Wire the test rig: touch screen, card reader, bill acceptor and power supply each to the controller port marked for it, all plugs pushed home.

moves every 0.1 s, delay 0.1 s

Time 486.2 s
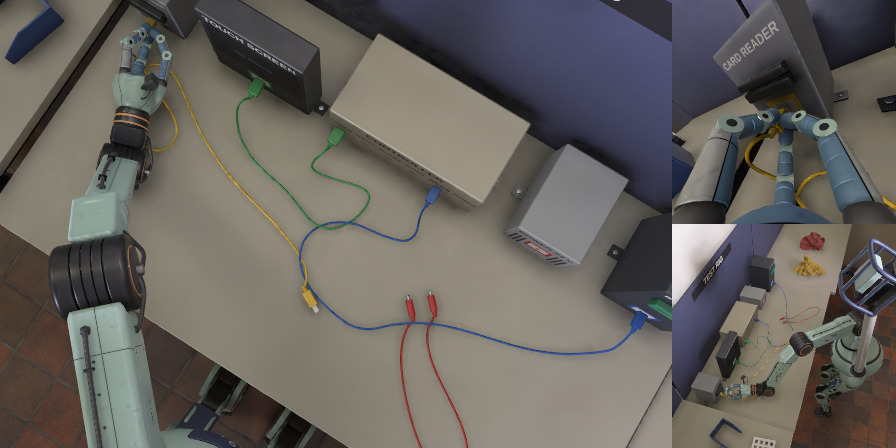C584 R415783366516504599546588490004t500487646i503502644m489509645e423713254

R501500505
hold
hold
hold
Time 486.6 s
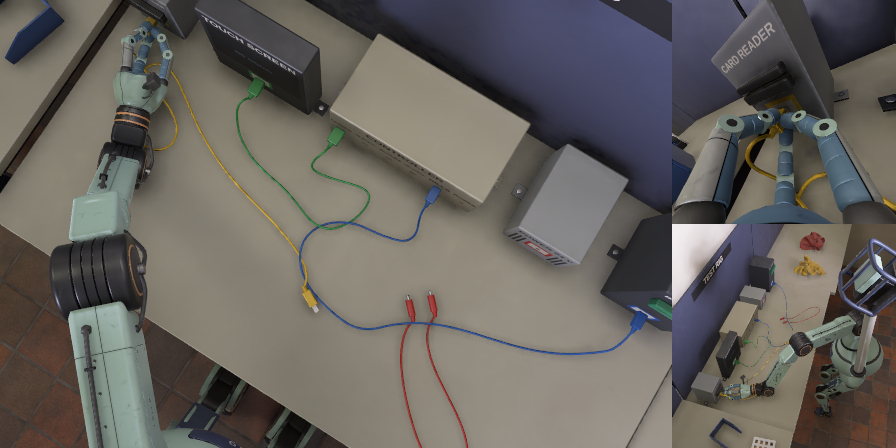C584 R415783367516503599544589490004t500487646i503502644m489509645e423713254

R501500504t500520488i479488482m523484482
R502500504500499500500t500521488m524483482
R502500505501498501500i478487482
R502501506501499502500
hold
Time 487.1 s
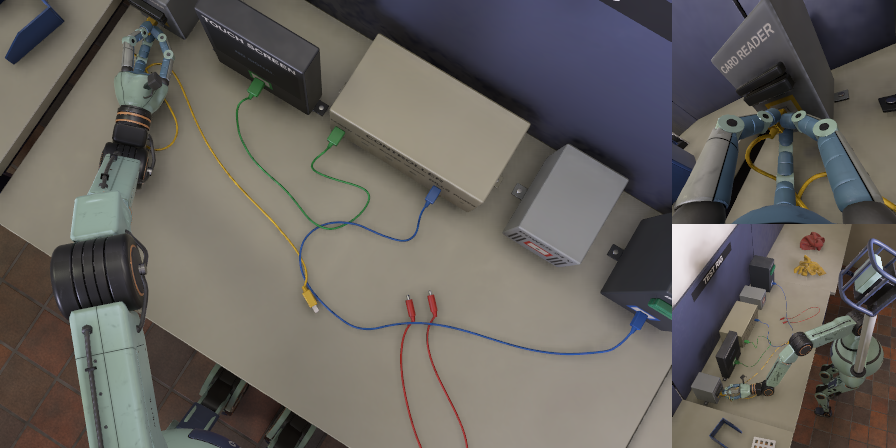C584 R416783367514503599544590491004t500487646i502502644m489509645e424713254

R502500507
R502500508500500499500
R501500508500500498500
hold
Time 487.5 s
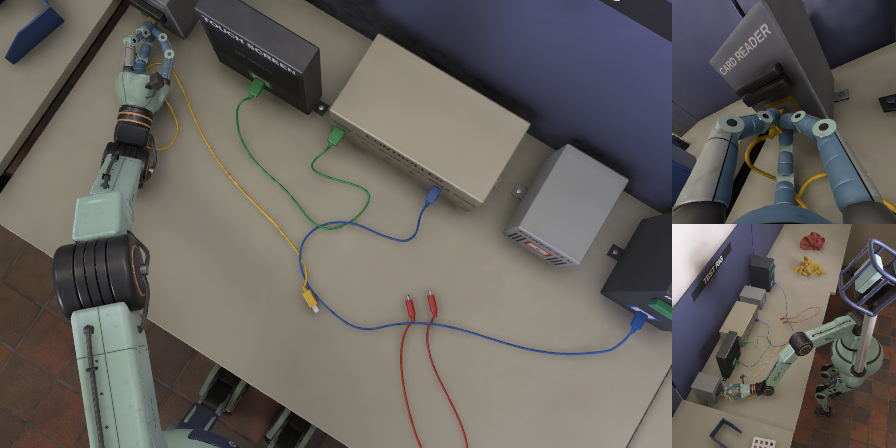C584 R416783367514503599544589491003t500487646i502501643m489509645e424714254

hold
R501500508500500501500
hold
hold
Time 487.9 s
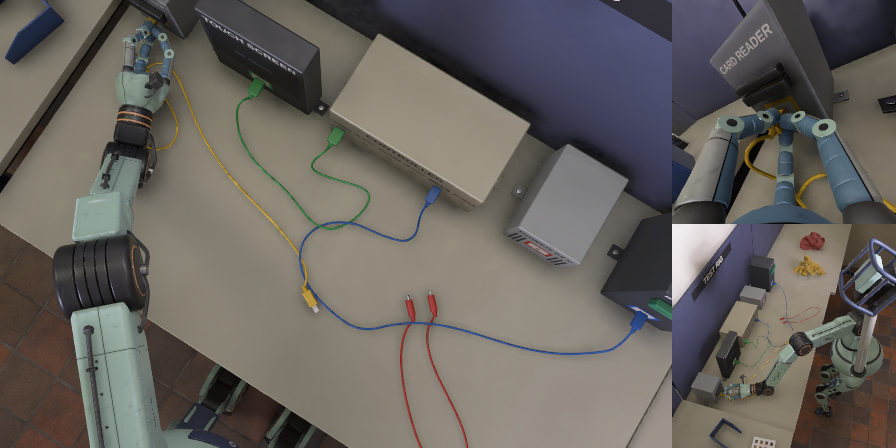C584 R416783367515504599544590490003t500487646i502501643m489509645e424713254

R500500504t500518490i483490486m521485485
R500500501t500516491i484491488m519486487
R500500500t500510494i492495493m513489491
Rt500500499i506503500m501496498
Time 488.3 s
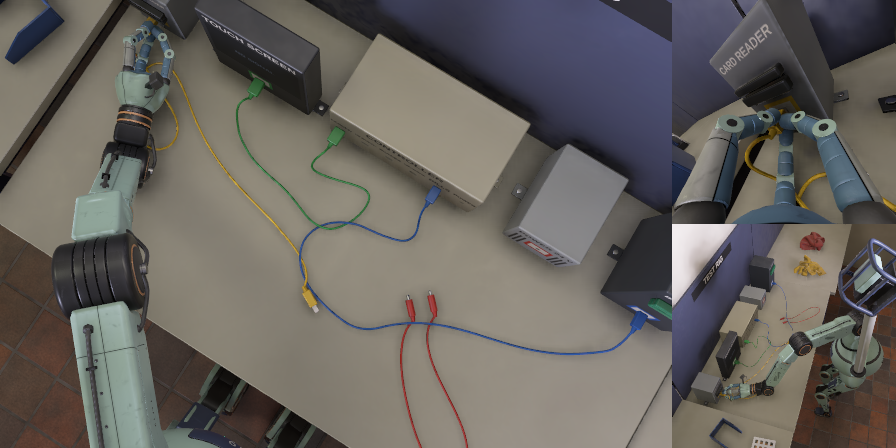C584 R416783367515503599543590490004t500487646i502501643m489509645e424713255

Rt500492501i516509503m493501501
Rt500492501i518510504m491502501
Rt500492501m491502502
Rt500497500i506504501m492502501
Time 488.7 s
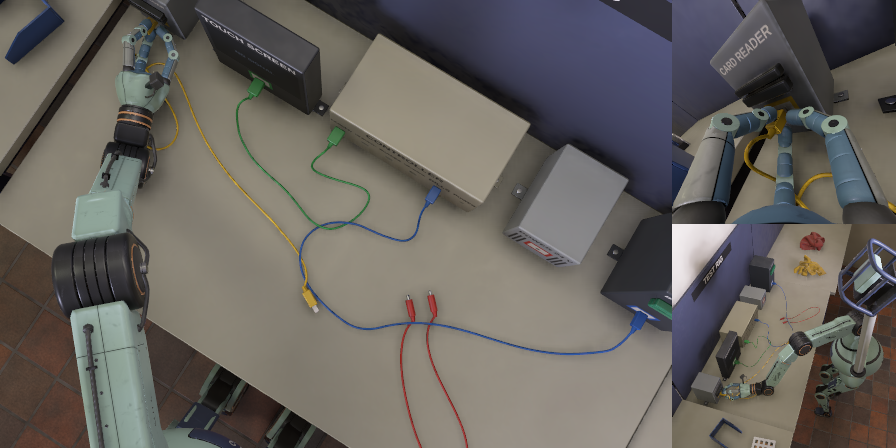C584 R416783367514503599543590491022t500479647i516509646m484510646e424713255

Ri501501500m494502501
R498501500500502499500t500501500
R493501499497510499500
R488501497494517500500m498503501
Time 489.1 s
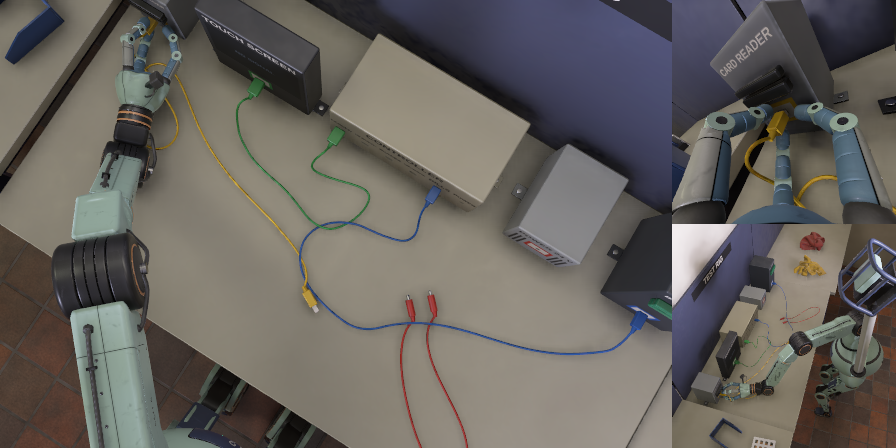C584 R416783367517504598544589489029t500478647i519511647m479510647e422713254

R485501496493519501500
R487500496493517501500
R491500497495512500500m500501500
R495500498497506500500m501500500
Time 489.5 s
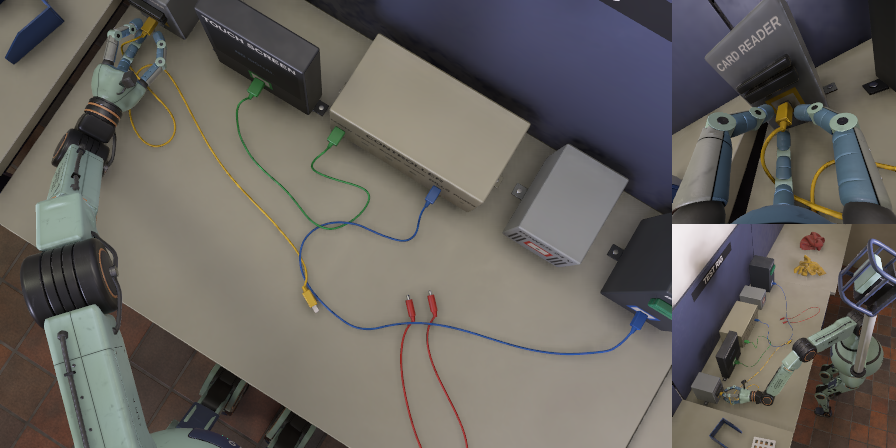C584 R411783365542514590537587468030t500478647i519511647m478512647e412716251

R499500499499503500500m502500499
hold
R499500500m502499499
hold
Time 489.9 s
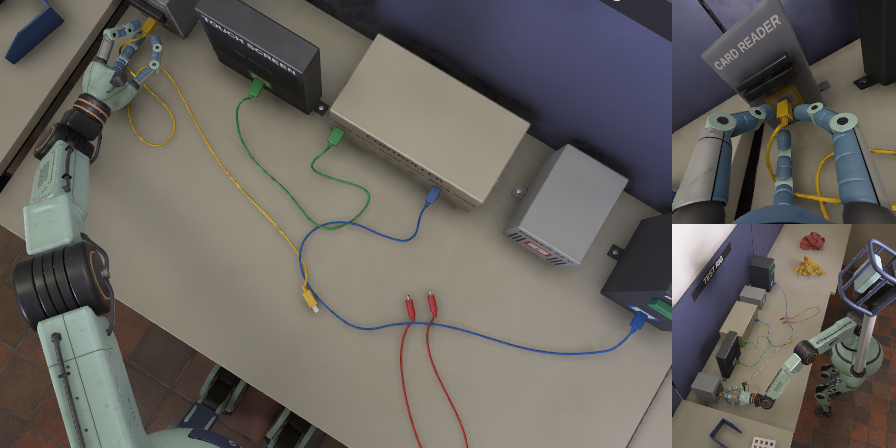C584 R411783365545515588536587467029t500478647i519511647m480512647e411716251

Rm501499500
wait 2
Rt500505500i496498500m504497500
hold
Rt500505500i496498500
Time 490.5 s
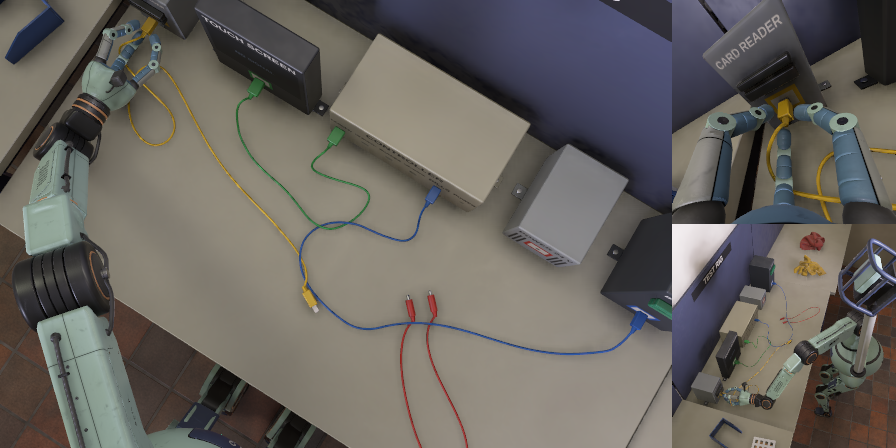C584 R411783365545515588536587467022t500482647i517510647m484509646e411716251

Rt500505500i496497500m504498500
Rt500505500i496497500m504498500
Rt500505500i496497500m504498500
Ri499500500m504498500
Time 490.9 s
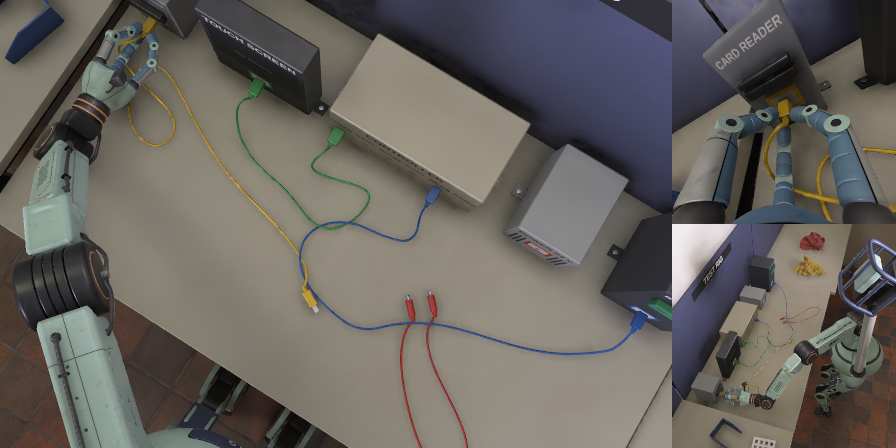C584 R411783365545515588536587467013t500486647i514508647m487508647e411716251

Rt500504498i495497497m504497498
R501500500t500506497i492495496m506496496
Rt500507497i491495496m507496496
Ri493496497
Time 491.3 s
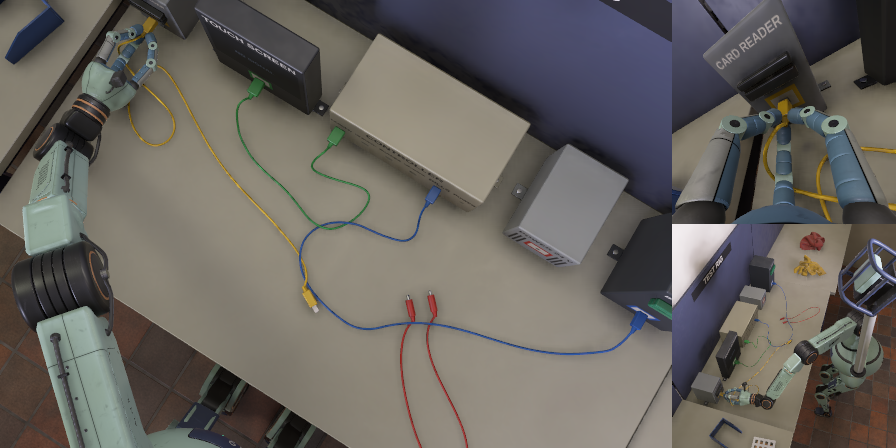C584 R411783364545515588536587467008t500490646i510507646m488506646e411716251

R500500501m508496496
R500501502t500504498m509496496
hold
R502500503
R503500505
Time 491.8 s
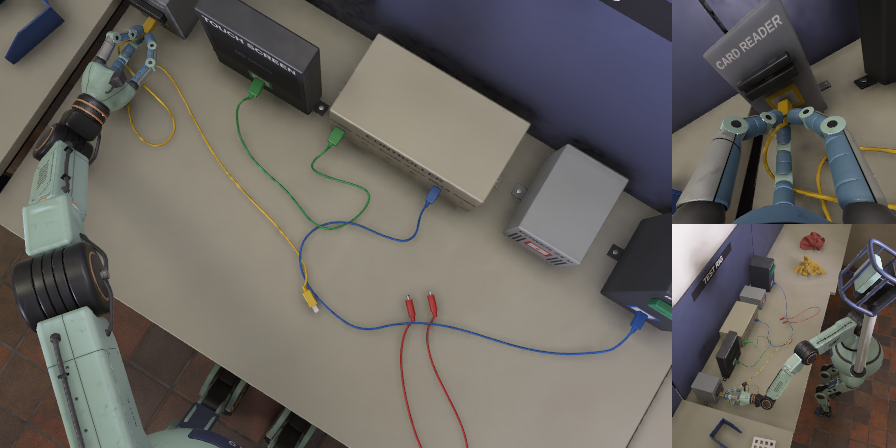C584 R411783365544515588536587467007t500490646i510507646m488506647e411717251

R504500507t500503499
R506500509i494496497m507496496
R508500511
R509500512
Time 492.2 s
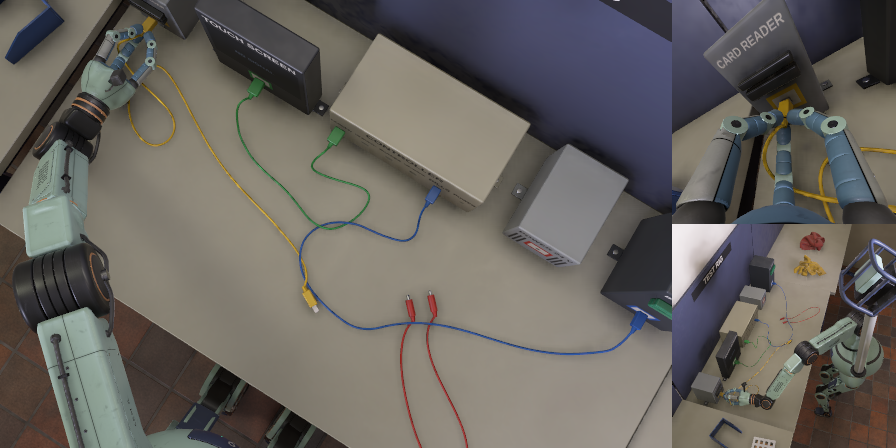C584 R410783365544515588536587467008t500491646i510507646m488507646e411718251

R510500513
R510500514
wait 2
Rt500504499i493494497m509494497
Rt500505498i491493496m510494496
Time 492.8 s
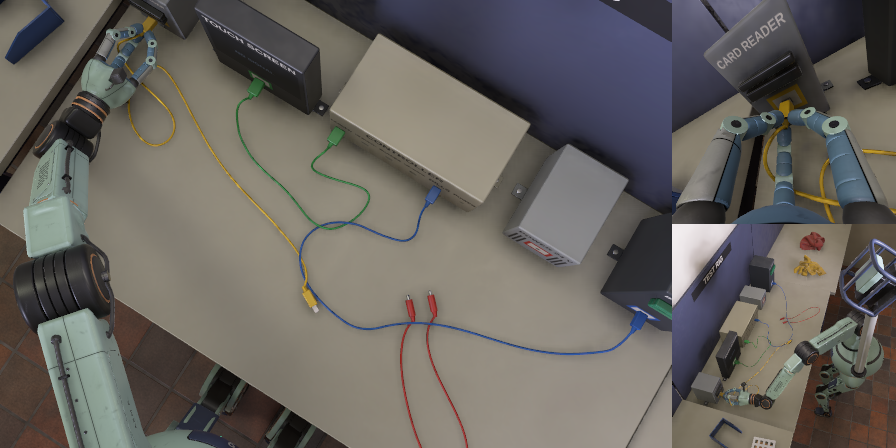C584 R410783366544516588536587466008t500492645i510508646m488508645e411718251

Ri490492495m511493495
Rt500506498i489492495m512492495
hold
R510501511
R509501508
R508501506t500504498i491492496m511493496
R508501506t500502499i494494497m508495497
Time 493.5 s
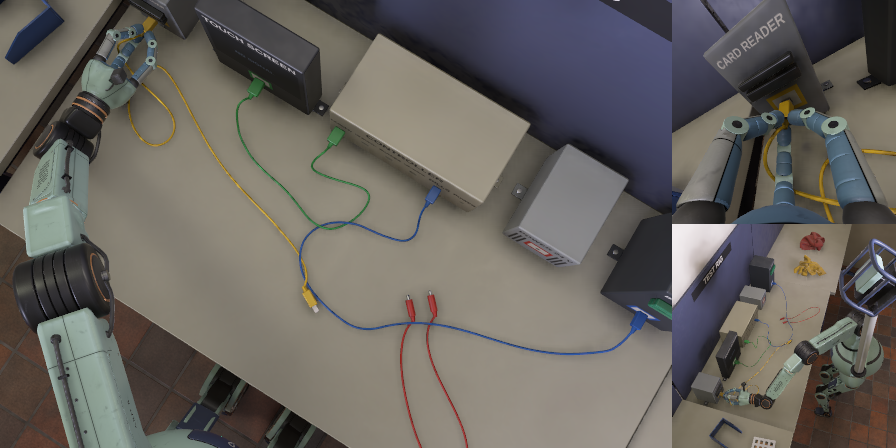C584 R410783365544516589536587467007t500492645i510508646m487507646e411717251

R509501507
R510501508
R511501510
R513500511
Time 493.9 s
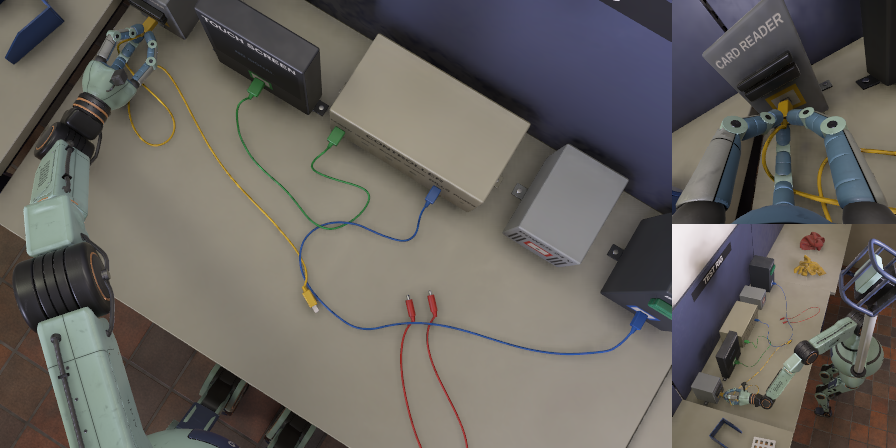C584 R411783365544516589537587467008t500490646i510507646m487506646e411717251

R513500512
R513500513t500505498i493495497m510496497
R513500513t500506498i492494496m511495496
R513500514t500507497m512494495
Ri490493495m513493495
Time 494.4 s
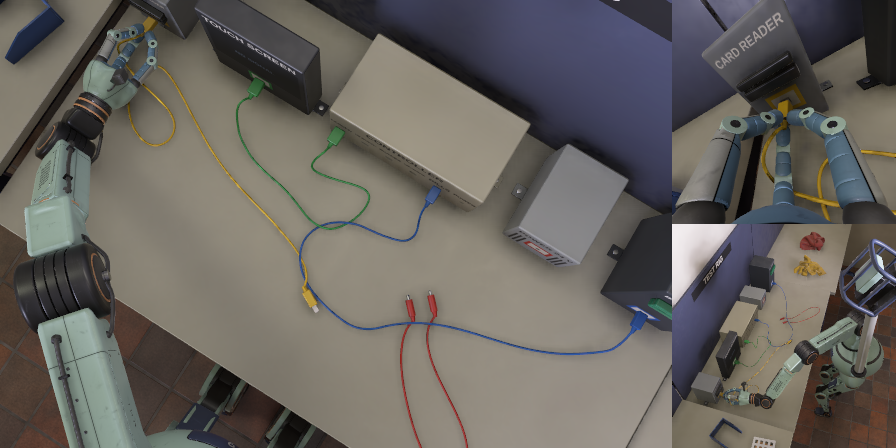C584 R411783365543516589537587467008t500491645i509507645m486507645e412717251

Rt500508496i489492494m514493494
Rt500509496i488491493m516492493
hold
Rt500510495i486490492m518491492
Rt500511495i485490491m519490491
Rt500512494i484489490m520490490
R511501511500502499500
R508501506499502497500t500513493i483488488m522488488
R505501503499502495500t500514493i482488488
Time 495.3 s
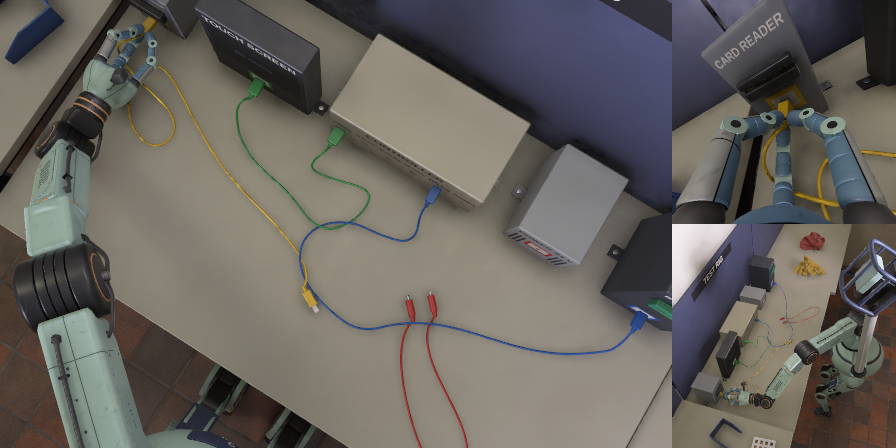C584 R411783365544516588538586465007t500491645i508507645m486506646e411716251

R505500503498501495500t500514492i482487487m524488486
R505500503497501495500t500512493i484489489m521490488
R506500505497501495500t500508496i490492494m516493492
R507501506499501497500
